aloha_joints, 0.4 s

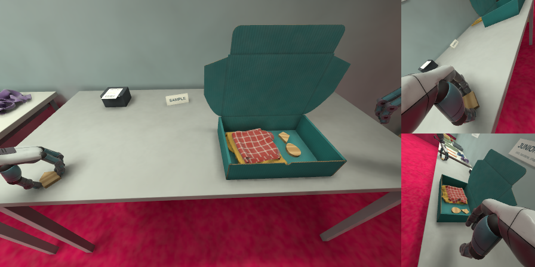R joints 104 96 -61 93 123 -78 -57, 564 -636 206, 0 0 -100, 58 81 0, 50, tips 21 23 153, 30 93 155, 6 93 154. L joints 108 94 -88 113 104 -42 -31, 590 488 21, 3 -1 -100, -77 64 -3, 44, tips 22 -27 153, 30 -91 154, 6 -91 154. Torso joints 334. Base. Head -5 42. Camera 247 -8 490, 74 -7 -67, -9 -100 0
[1.883, 1.642, -1.530, 1.972, 1.823, -0.730, -0.535, 0.37, 0.022, -0.027, 0.153, 0.030, -0.091, 0.154, 0.006, -0.091, 0.154, 1.808, 1.670, -1.069, 1.624, 2.150, -1.362, -0.997, 0.42, 0.021, 0.023, 0.153, 0.030, 0.093, 0.155, 0.006, 0.093, 0.154, 0.334, 0.000, 0.000, 0.000, -0.089, 0.734]

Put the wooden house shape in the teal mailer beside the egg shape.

[1.889, 1.648, -1.513, 1.979, 1.828, -0.749, -0.528, 0.25, 0.023, -0.034, 0.152, 0.030, -0.086, 0.153, 0.006, -0.089, 0.154, 1.808, 1.671, -1.069, 1.624, 2.150, -1.362, -0.998, 0.42, 0.021, 0.023, 0.153, 0.030, 0.093, 0.155, 0.006, 0.093, 0.154, 0.334, 0.000, 0.000, 0.000, -0.090, 0.732]
